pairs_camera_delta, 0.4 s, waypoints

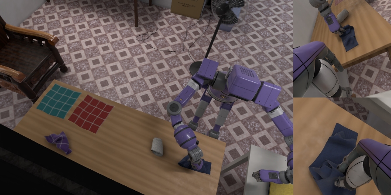R 296 431 1309, -37 29 88, 78 61 13, 3, tips 14 33 126, 25 51 126, 6 52 126, -10 43 56. L 658 466 1145, -1 52 85, 98 16 -8, 24, tips 15 -19 124, 15 -74 125, 7 -43 74, -10 -40 66. Base. Camera 2184, 1 -52 -86

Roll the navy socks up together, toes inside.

R: position x=+1 y=+1 z=+1 rotation rx=+6.7 ry=-10.3 rz=+5.8 grip=-3 thumb thumb_x=+2 thumb_y=+18 thumb_z=-5 index index_x=-3 index_y=-8 index_z=-3 middle middle_x=+0 middle_y=-7 middle_z=-3 ring ring_x=+0 ring_y=-1 ring_z=+1 | L: position x=+0 y=+1 z=+0 rotation rx=+0.2 ry=+0.4 rz=+0.3 grip=+1 thumb thumb_x=+0 thumb_y=+0 thumb_z=+0 index index_x=+0 index_y=+0 index_z=+0 middle middle_x=+0 middle_y=+0 middle_z=+0 ring ring_x=+0 ring_y=+0 ring_z=+0 | base forward=+0 left=+0 turn_left=+0.0
